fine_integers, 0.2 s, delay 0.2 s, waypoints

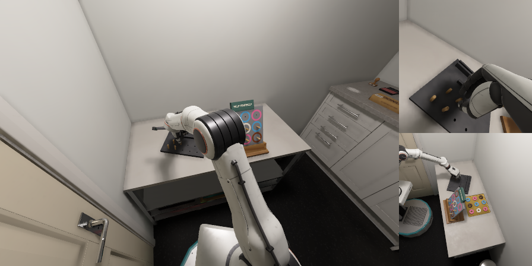R 674 391 76, 0 -4 -100, 100 9 -1, 16, tips 21 48 176, 34 85 178, 9 85 178, -14 57 94, -30 55 84. Base. Head 8 45. Camera 23 169 799, 71 9 -70, 13 -99 0
67397,39081,7611,21030,23032,-462,1605,2125,4775,17648,3366,8523,17820,861,8497,17835,-1403,5716,9372,-3031,5511,8444,0,0,0,1346,7771

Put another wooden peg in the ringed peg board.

67397,39081,7211,20963,23098,-309,1606,2134,4781,17646,3367,8520,17822,861,8494,17838,-1411,5764,9341,-3002,5539,8387,55,17,0,1346,7771
